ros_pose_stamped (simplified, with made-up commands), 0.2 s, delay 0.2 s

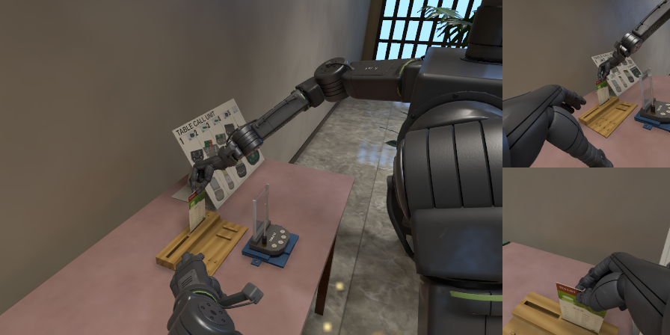R 617 -66 154, 1 58 -82, 100 6 6, 0, tips 13 35 104, 20 44 106, 5 45 105, -8 34 51, -18 33 45. L 379 196 181, 9 -61 -78, -86 35 -36, 81, tips 13 10 103, 18 -89 104, 3 -89 105, -11 -90 102, -24 -88 86. Base. Camera 121 520 630, 43 -77 -47, -88 -48 0
right_pose: {position: {x: 0.6170, y: -0.0663, z: 0.1543}, orientation: {x: -0.647, y: -0.700, z: -0.226, w: 0.201}}
right_gripper: {position: 0.0000}
right_thumb: {thumb_x: 0.0125, thumb_y: 0.0350, thumb_z: 0.1042}
right_index: {index_x: 0.0199, index_y: 0.0440, index_z: 0.1057}
right_middle: {middle_x: 0.0048, middle_y: 0.0447, middle_z: 0.1046}
right_ring: {ring_x: -0.0081, ring_y: 0.0336, ring_z: 0.0507}
right_little: {little_x: -0.0176, little_y: 0.0327, little_z: 0.0452}
left_pose: {position: {x: 0.3793, y: 0.1964, z: 0.1814}, orientation: {x: 0.486, y: -0.810, z: 0.302, w: 0.129}}
left_gripper: {position: 0.0806}
left_thumb: {thumb_x: 0.0126, thumb_y: 0.0103, thumb_z: 0.1033}
left_index: {index_x: 0.0177, index_y: -0.0890, index_z: 0.1043}
left_middle: {middle_x: 0.0033, middle_y: -0.0895, middle_z: 0.1053}
left_ring: {ring_x: -0.0105, ring_y: -0.0901, ring_z: 0.1021}
left_little: {little_x: -0.0237, little_y: -0.0879, little_z: 0.0857}
base: {forward: 0.0000, left: 0.0000, turn_left: 0.000}

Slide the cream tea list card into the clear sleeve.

right_pose: {position: {x: 0.5768, y: -0.0724, z: 0.2421}, orientation: {x: -0.646, y: -0.701, z: -0.219, w: 0.208}}
right_thumb: {thumb_x: 0.0138, thumb_y: 0.0454, thumb_z: 0.1004}
right_index: {index_x: 0.0181, index_y: 0.0366, index_z: 0.1029}
right_middle: {middle_x: 0.0046, middle_y: 0.0412, middle_z: 0.1030}
right_ring: {ring_x: -0.0080, ring_y: 0.0345, ring_z: 0.0479}
right_little: {little_x: -0.0175, little_y: 0.0337, little_z: 0.0435}
left_pose: {position: {x: 0.3792, y: 0.1966, z: 0.1814}, orientation: {x: 0.486, y: -0.810, z: 0.302, w: 0.129}}
